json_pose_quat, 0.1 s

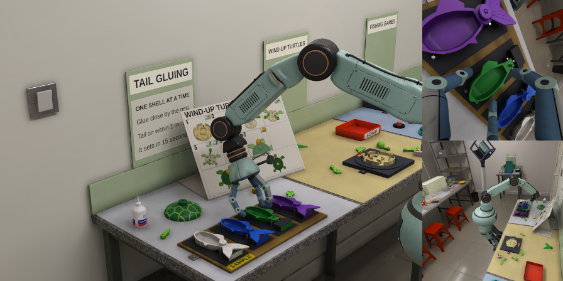R 463 117 47, -49 16 -86, -14 96 26, 78, tips 0 -48 147, 39 22 147, -42 25 146. Base. Camera -163 1538 823, 45 -82 -34, -88 -47 -3
{"arm": {"position": [0.463, 0.117, 0.047], "rotation": [0.241, 0.101, -0.959, -0.111], "gripper": 0.078, "thumb": [0.000, -0.048, 0.147], "index": [0.039, 0.022, 0.147], "middle": [-0.042, 0.025, 0.146]}, "base": [0.000, 0.000, 0.000]}

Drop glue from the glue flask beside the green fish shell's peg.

{"arm": {"position": [0.462, 0.117, 0.065], "rotation": [0.242, 0.101, -0.959, -0.111], "gripper": 0.079, "index": [0.041, 0.024, 0.147], "middle": [-0.042, 0.024, 0.147]}}
